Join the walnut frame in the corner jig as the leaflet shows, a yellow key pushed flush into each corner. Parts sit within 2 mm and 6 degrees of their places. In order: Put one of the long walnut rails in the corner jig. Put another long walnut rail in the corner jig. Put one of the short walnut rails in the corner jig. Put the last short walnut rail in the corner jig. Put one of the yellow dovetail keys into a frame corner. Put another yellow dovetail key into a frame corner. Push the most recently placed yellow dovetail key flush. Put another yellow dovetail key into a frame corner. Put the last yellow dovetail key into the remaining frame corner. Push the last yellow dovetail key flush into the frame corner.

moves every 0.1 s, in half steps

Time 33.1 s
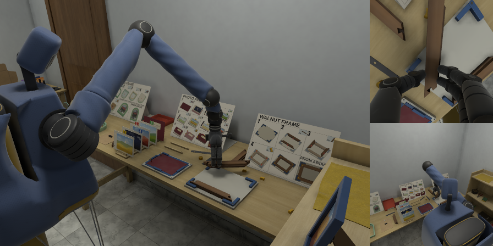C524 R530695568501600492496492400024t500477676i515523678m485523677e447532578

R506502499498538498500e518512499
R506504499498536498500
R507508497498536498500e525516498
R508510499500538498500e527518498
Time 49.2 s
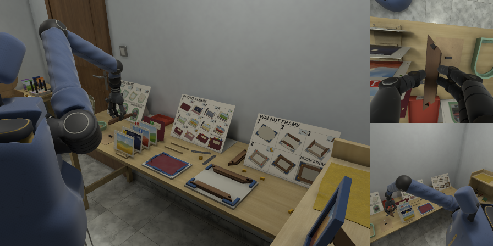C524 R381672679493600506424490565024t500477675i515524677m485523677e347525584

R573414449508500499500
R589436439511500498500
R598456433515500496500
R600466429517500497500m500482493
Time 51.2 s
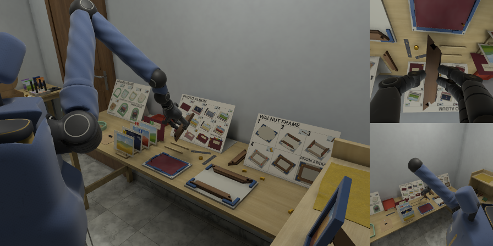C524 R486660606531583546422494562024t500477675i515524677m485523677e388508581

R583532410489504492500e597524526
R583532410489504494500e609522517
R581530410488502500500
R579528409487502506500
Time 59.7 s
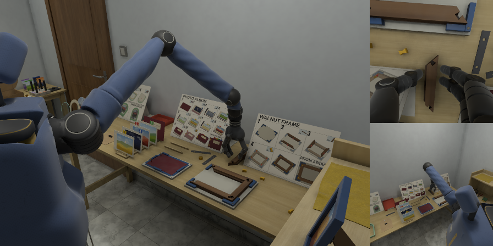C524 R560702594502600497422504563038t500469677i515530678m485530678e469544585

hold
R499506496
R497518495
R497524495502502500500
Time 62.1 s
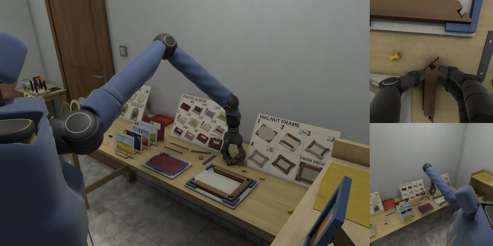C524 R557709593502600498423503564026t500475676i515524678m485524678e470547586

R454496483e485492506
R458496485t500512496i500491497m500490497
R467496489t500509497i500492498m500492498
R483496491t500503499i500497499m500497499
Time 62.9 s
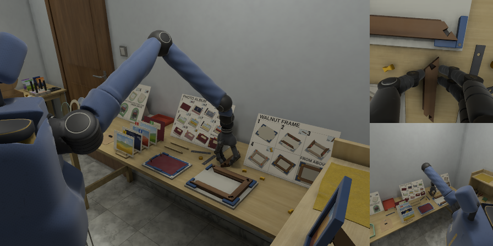C524 R548709590502600498423503564031t500473677i515527678m485526678e465544588

Rt500494500i500505500m500505500
hold
hold
hold
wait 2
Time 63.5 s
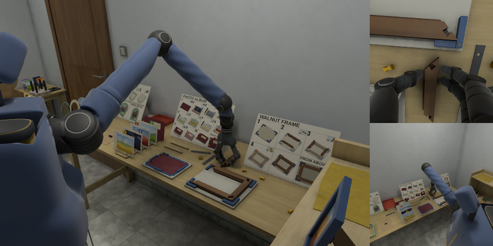C524 R548709590502600498423503564041t500467677i515531678m485531678e465544588

R509496509
R519494521
R527496531
R529498535t500501500i500499500m500499500
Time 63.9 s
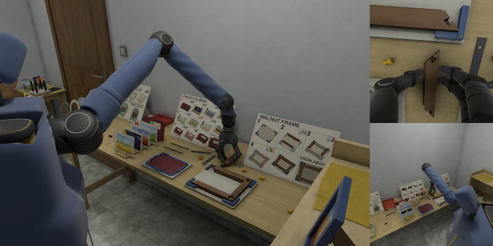C524 R552709594502600498423503564041t500467677i515531678m485531678e467545587

R522498528t500504499i500497499m500497499
R512498516t500501500i500499500m500499500
Rt500501500
hold
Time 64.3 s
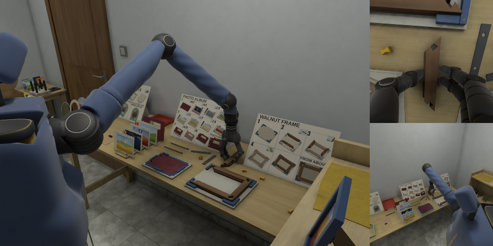C524 R556709599502600497423503564038t500469676i515530678m485530678e469547587

R498496498t500504500i500496500m500496500
Rt500505500i500495500m500495500
Rt500505500i500495500m500495500
Rt500505500i500495500m500495500
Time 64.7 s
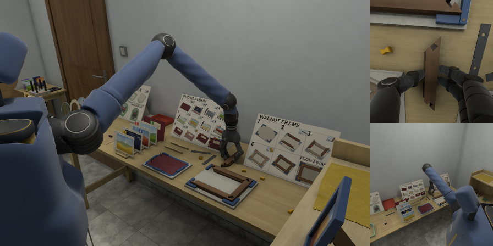C524 R556709599502600498423503564030t500473677i515526678m485526678e469547587

Rt500501500i500499500m500499500
Rt500504499i500497499m500496499
Rt500505498i500496498
Rt500508498i500494498m500494498
Rt500508498m500493498
Ri500494499
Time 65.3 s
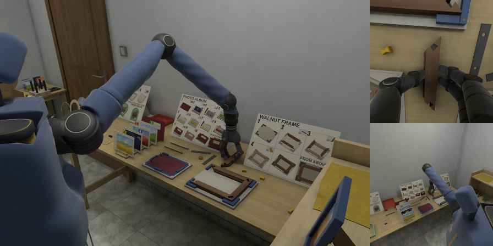C524 R556709599502600498423503564026t500475677i515524678m485524678e469547587

Rt500509497i500493498m500492498
R498494498i500492498
R498484498t500510497m500491498
R497468495t500511496i500491497m500491497
R491442492t500512496m500490497
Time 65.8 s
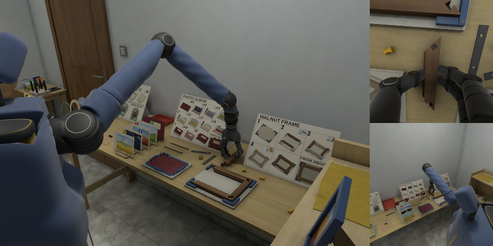C524 R556707598502600498423503564025t500476676i515523678m485523678e468545587

R480422485t500513495i500490497
R457432463m500489496
R436456441500500498500t500514495i500489497
R426478431t500515495m500488496
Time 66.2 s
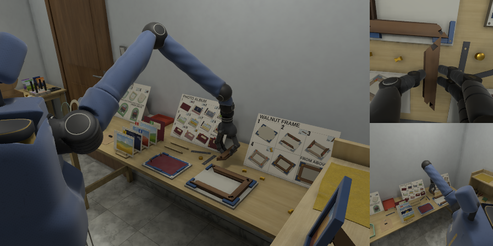C524 R547694591503600498423503564025t500476676i515523678m485523678e458534586

R422488429502500500500
R423496427502502500500t500516494i500488496m500487496e472478500
R423498427e472480500
R422498429500500500500t500518493i500486495m500486495e473484502
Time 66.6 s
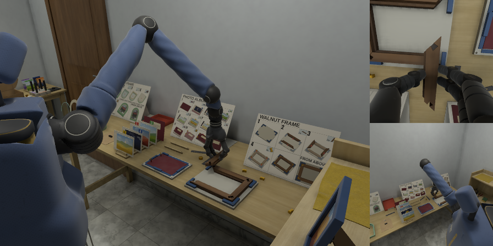C524 R531693576504600500424503564025t500476676i515523678m485523678e449527586

R424498433500500500500e475490504
R431504438500500500500t500519493m500485495e483496505
R442508446500500500500e491502505
R456514459
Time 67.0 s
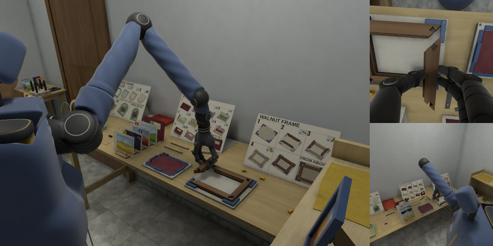C524 R516694563505600501423503564024t500476676i515523678m485523678e443524586

R468518471
R480518483500500500500
R491514491
hold
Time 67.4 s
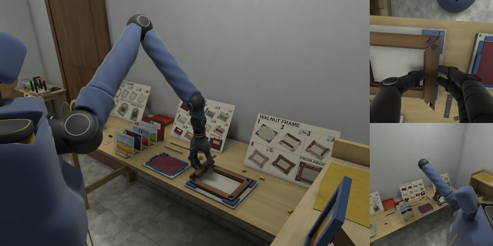C524 R512699559505600501423503564024t500476676i515523678m485523678e444526587

R498498498
hold
hold
hold
R498500498
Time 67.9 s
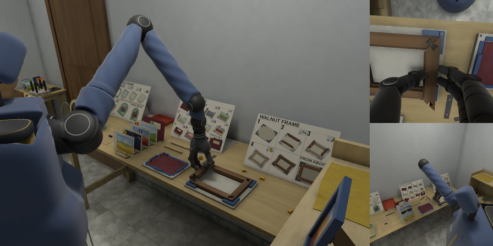C524 R512699559505600501423503564024t500476676i515523678m485523678e444527587

R499504496502500498500
R499506494
R499508494502498498500
R499508496502498498500
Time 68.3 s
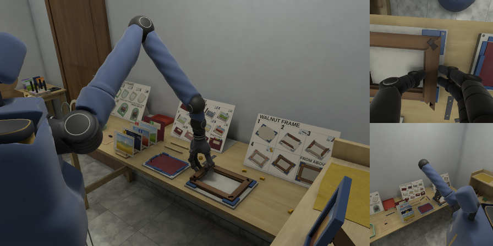C524 R512701559505600502423503564024t500476676i515523678m485523678e446528588

R499508496
R499508496502500498500
R499506496500502498500
R499504494500506500500
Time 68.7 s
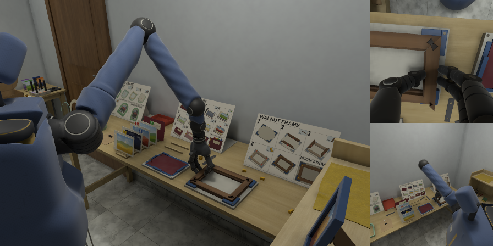C524 R512703559506600503423503564024t500476676i515523678m485523678e447530589

R499504496498506502500
R500506498495502503500
R500508500495500505500
R500508500495498505500
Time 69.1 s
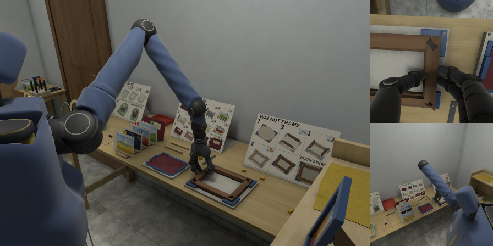C524 R512705558504600500425503566024t500476676i515523678m485523678e448532589

R498506500
R498502500
R498498500500500500500
hold
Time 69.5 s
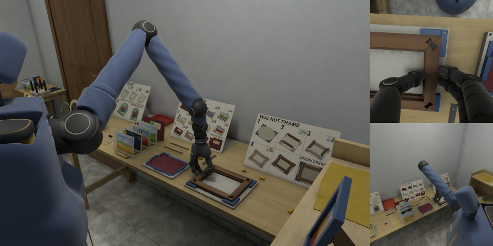C524 R512706559502600498424503565024t500476676i515523678m485523678e448533590

hold
R498498498500500500500t500513495i500490497m500489496
Rt500504499i500497499m500497499
Rt500499500i500501500m500501500
Rt500498500i500502500m500502500
Rt500497500i500503500m500503500
